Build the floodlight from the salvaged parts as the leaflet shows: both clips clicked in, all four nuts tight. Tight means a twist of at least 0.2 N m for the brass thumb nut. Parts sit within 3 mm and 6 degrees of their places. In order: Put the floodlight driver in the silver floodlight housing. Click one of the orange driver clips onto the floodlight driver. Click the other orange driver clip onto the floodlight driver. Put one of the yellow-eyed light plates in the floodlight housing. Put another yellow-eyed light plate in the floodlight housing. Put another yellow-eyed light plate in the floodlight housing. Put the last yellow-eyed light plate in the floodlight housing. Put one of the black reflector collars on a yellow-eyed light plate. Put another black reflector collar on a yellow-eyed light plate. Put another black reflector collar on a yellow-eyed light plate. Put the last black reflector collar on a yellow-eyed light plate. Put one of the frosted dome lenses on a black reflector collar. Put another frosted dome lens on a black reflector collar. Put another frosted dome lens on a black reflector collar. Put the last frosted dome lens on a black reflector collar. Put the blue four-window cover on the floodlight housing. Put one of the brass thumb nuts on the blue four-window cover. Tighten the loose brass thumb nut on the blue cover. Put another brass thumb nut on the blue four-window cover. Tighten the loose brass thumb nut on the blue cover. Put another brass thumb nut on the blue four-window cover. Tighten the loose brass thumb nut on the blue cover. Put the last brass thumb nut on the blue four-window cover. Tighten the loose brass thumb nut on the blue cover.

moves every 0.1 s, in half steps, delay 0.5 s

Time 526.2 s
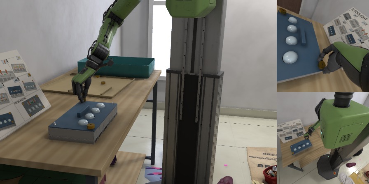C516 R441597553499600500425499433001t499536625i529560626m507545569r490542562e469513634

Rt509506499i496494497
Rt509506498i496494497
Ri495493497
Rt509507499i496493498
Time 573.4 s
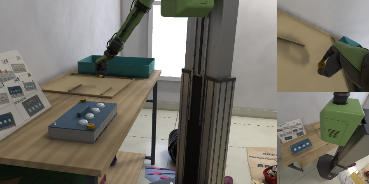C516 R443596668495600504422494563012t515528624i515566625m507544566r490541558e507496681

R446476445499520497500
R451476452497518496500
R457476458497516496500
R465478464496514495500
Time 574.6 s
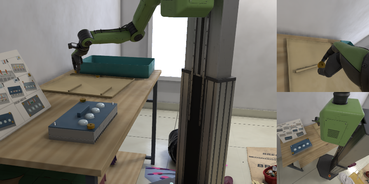C516 R416583638498600506450494586012t515528624i515566625m507545563r490542556e495532650

B500500502
B500500508
B500500518
B500500529
R499498497 B500500539
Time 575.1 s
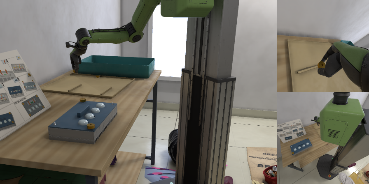C516 R415583638498600506451494587012t515528624i515566625m507545563r490542556e494532649

B500500548
B500500555
R501500498 B500500562
B500500568
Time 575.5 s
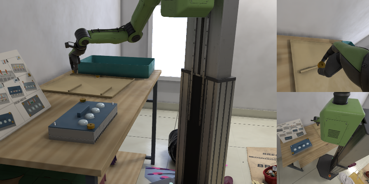C516 R413583633498600505448494585012t515528624i515566625m507545563r490542556e490532646

B500500573
R499498497 B500500577
B500500579
B500500581
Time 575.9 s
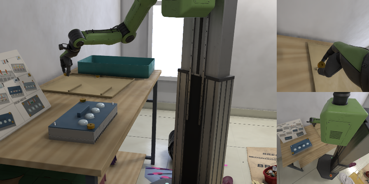C516 R406583610497600505436494576012t515528624i515566625m507545563r490542556e479532634

B500500582
B500500581
B500500579
B500500576
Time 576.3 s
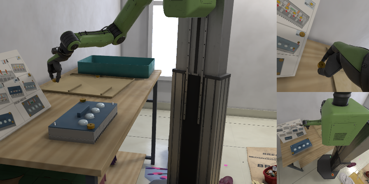C516 R401583575496600504420494560012t515528624i515566625m507545563r490542556e468532615

B500500571
R502500501 B500500565
B500500558
B500500551
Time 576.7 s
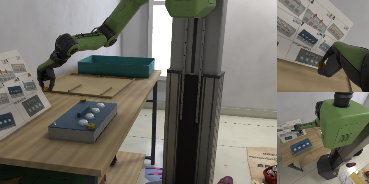C516 R406583537495600503408494539012t515528624i515566625m507545563r490542556e461532591

B500500542
R500500500 B500500533
B500500524
R499500502 B500500514
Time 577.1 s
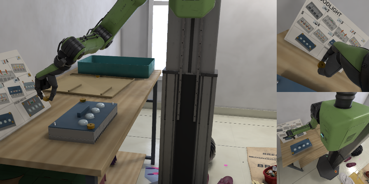C516 R417583506495600502402494519012t515528624i515566625m507545563r490542556e459532572

hold
hold
R501516498499502497500 B500500500
R505532496498502495500
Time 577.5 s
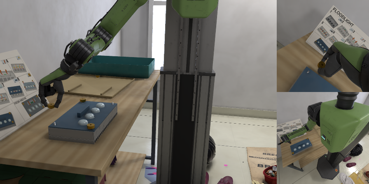C516 R426583490494600502400494508012t515528624i515566625m507545563r490542556e460532561

R505536496498500495500
R501532498498498495500
R500526500
R500518500499498497500
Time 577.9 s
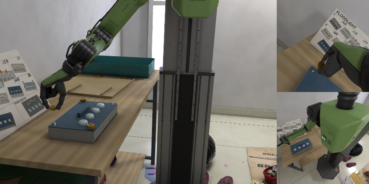C516 R427583488494600501400494506012t515528624i515566625m507545563r490542556e460532560

R500512500
R500510500
hold
hold
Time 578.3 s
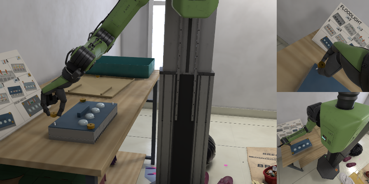C516 R427591487498600501400498506012t515528624i515566625m507545563r490542556e463534560

hold
R500506500500498500500
R499512502498498499500
R501512503
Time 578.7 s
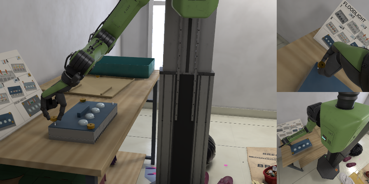C516 R427593487500600500400500505012t515528624i515566625m507545563r490542556e463535559

R502510501
R500506500
R500504500500498500500
hold
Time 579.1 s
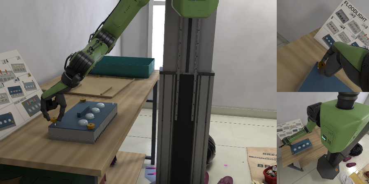C516 R427595487500600500400500504012t515528624i515566625m507545563r490542556e464535560

hold
Rt501508498i501492498m500500501r500500501
Rt500499500i500501500m500500502
Rt499495500i500505500m500500503r500499502
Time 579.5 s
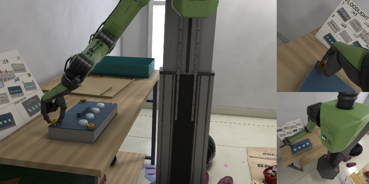C516 R427596487500600499400500504012t515528624i515565625m507545563r490542556e464535560

Rt495496500i504504500r500499502
Rt489500500i510501500m500500502r500499503
Rt485505500i514495500m500500502
Rt487508500i513493500r500500502
Rt494508500i506492500m500500502
Rt502509500i499491499
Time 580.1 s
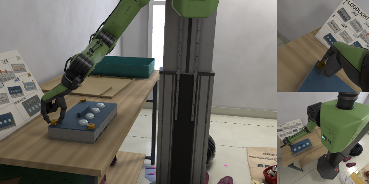C516 R427596488500600499400500503016t515525624i515568625m507545566r490542557e464535560

Rt507510499i494490498r500500501
Rt509507500
Rt508505500i495494498
Rt509505499m500500501
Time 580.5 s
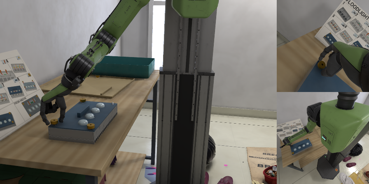C516 R427596488500600499400501503010t499530624i531564625m507545568r490541560e464535560

Rt510505498i495494497
Rt511505498i494494497
Rt512505498i493494497r500500501
Rt512507498i493494498
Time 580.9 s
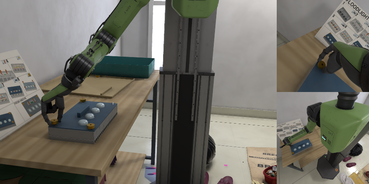C516 R427596488501600499400501503002t501535624i529559625m507545569r490541561e464535560

Rt511508497i493492497
Rt510510497
Rt506500500i497501500
Rt504498500i499503500
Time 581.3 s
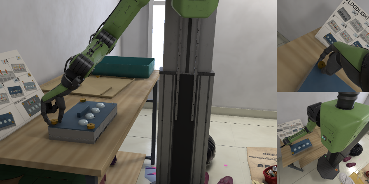C516 R427596488501600499400501503007t505531624i525562625m507545570r490541561e464535560

Rt502496500i499505500
Rt499497500i500504500
Rt492499500i507502500
Rt485503500i513497500
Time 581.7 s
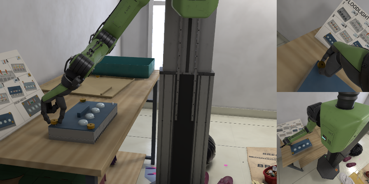C516 R427596488500600499400500503012t514528624i515565625m507545570r490541562e464535560

Rt484507500i516493500
Rt490508499i510492499
Rt498509499i502491499
Rt505510499i495490498
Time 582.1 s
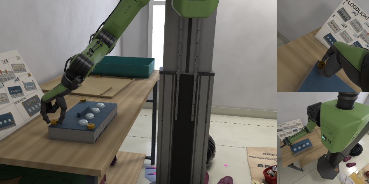C516 R427596487500600499400500503018t515524624i515570625m507545570r490541562e464535560

Rt508510499i494490498
Rt508506500i495493498
Rt509505500i496494498
Rt509505499i495495498
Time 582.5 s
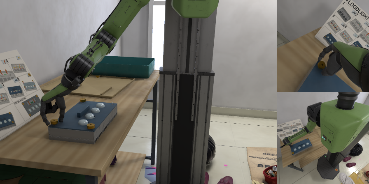C516 R427596488500600499400501503008t499531624i532563625m507545570r490541562e464535560

Rt510505498i494495497
Rt511505498i493495497
Rt512506498i493494497
Rt512508498i493493498
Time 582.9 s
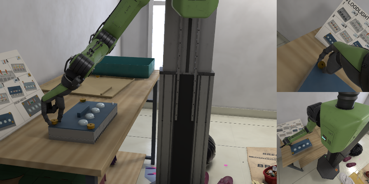C516 R427596487500600499400501503002t502535624i529559625m507545570r490541562e464535560

Rt511509498i495492498
Rt509510497
Rt504499499i498501500
Rt502496499i499504500
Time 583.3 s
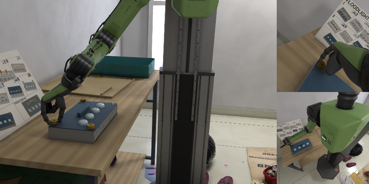C516 R427596488500600499400501503009t506530624i523563625m507545570r490541562e464535560

Rt501496500i499505500
Rt495497500i504503500
Rt487501500i511499500
Rt483506500i515494500
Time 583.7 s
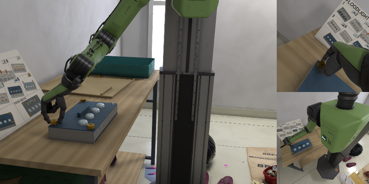C516 R427596488500600499400500503012t516528624i516565625m507545570r490541562e464535560

Rt486508500i513493500
Rt495509500i505492499
Rt503510499i498491498
Rt508511499i494489497
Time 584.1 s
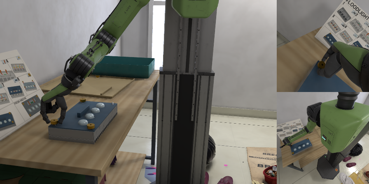C516 R427596488500600499400500503018t514524624i517570625m507545570r490541562e464535560

Rt509506500
Ri495494499
Rt509505499i495494498
Rt510505498i494494497
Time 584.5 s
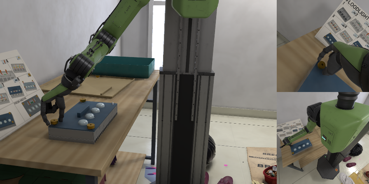C516 R427596488500600499400501503005t499533624i531561625m507545570r490541562e464535560

Rt511505498i493494497
Rt512506498i493494497
Rt512507498i493493498
Rt511509497i494492497
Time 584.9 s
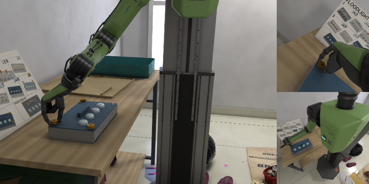C516 R427596488500600499400501503004t502534624i528560625m507545570r490541562e464535560

R501500498t509510497
Rt504500500i497501500
Rt502497499i499504500
Rt502496499i499505500
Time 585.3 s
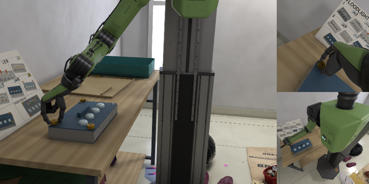C516 R427596488500600499400500503010t509529624i520564625m507545570r490541562e464535560

Rt498497500i502504500
Rt491499500i509501500
Rt484504500i514496500
Rt484508500i515492500
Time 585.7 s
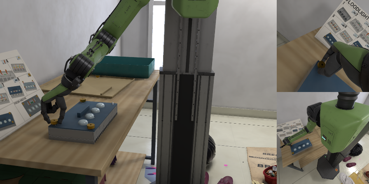C516 R427596488500600499400500503014t515527624i515566625m507545570r490541562e464535560

Rt491509500i508492500
Rt500509500i500491499
Rt507510499i495490498
Rt508510499i494490497
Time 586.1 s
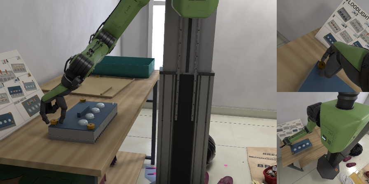C516 R427596487501600499400501503017t507525624i523569625m507545570r490541562e464535560

Rt509506500i496494498
Rt509505500i495494498
Rt510505499i494495498
Rt511505498i494495497
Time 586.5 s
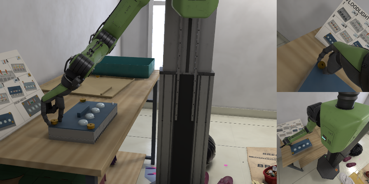C516 R427596487501600499400501503002t500535624i530559625m507545570r490541562e464535560

Rt512506498i493494497
Rt512507497i493493497
Rt511508497i493492497
Rt510510497
Ri498491498
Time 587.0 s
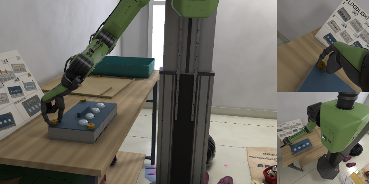C516 R427596487501600499400501503005t503533624i526561626m507545570r490541562e464535560

Rt503499500i499503501
Rt502496499i499506500
Rt500496500i500505500
Rt494498500i506503500
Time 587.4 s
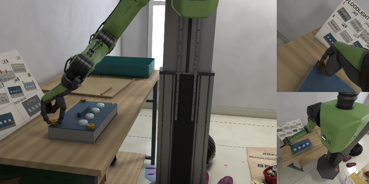C516 R427596488501600499400501503011t513528624i517564625m507545570r490541562e464535560

Rt486502500i512498500
Rt483506500i515493500
Rt488508500i511492500
Rt497509500i504492499
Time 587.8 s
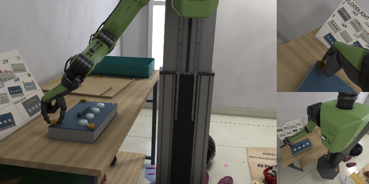C516 R427596488500600499400501503016t517526624i515568625m507545570r490541562e464535560

Rt504510499i497490498
Rt508511499i494489497
Rt509506499i495493498
Ri495494498
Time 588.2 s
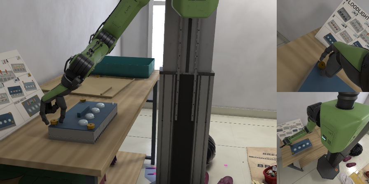C516 R427596487501600499400501503013t501528624i529566626m507545570r490541562e464535560

Rt510505499i495495498
Rt510505499i494495498
Rt511506498i493495497
Rt511507498i493494497
